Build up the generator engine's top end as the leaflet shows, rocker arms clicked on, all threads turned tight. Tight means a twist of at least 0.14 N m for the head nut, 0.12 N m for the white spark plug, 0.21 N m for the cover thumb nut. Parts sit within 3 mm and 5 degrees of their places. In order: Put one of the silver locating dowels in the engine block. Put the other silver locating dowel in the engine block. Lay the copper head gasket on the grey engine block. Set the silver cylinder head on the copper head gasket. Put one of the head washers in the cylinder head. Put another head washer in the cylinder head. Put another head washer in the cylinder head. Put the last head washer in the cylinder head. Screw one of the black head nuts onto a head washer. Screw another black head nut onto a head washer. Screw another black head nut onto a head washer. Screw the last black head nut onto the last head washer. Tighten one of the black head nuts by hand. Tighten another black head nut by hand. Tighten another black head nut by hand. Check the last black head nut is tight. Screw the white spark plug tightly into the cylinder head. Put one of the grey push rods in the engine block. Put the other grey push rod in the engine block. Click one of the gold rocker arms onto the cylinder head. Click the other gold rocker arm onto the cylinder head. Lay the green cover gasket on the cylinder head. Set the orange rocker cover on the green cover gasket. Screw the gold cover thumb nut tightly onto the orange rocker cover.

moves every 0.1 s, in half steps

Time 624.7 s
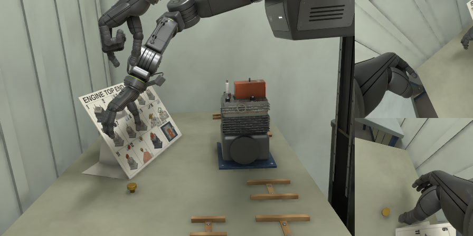C516 R461564450501600500417501445064t513500605i518578605m503577605r489578602l477577591e509486525 L478512393500600500600500492009t513476604i513445605m505463562r492466556l482467550e547461330

R505570504t499512500i500488500m500488500r500488500l500495501
R505598505t500505500i500497500m500499500r500495500l500497499
R507618506499500502500t501523496i499488499m500494499r500496500l500498499e517578467
R507624506t500502500i500498500m500497500r500498500e521580462
R507604506t501512498i500492499m500494499
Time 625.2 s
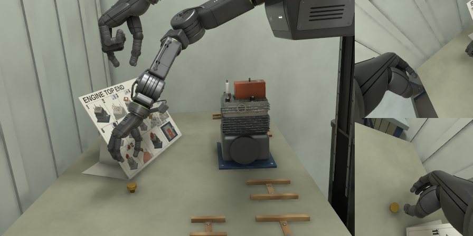C516 R462585451501600500417501445033t513519604i518563605m503566605r489566602l477568591e512499520 L478512393500600500600500492009t513476604i513445605m505463562r492466556l482467550e547461330

R505578504t499492501i500503500m500499500
R503546503m500501500
hold
hold
hold
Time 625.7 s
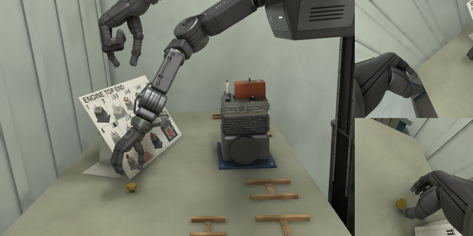C516 R462593451500600500417500445040t512513604i517565605m503566605r489566602l477568591e514506517 L478512393500600500600500492009t513476604i513445605m505463562r492466556l482467550e547461330

hold
R501512502
R499530502
R498548501
R496556501
R496552501
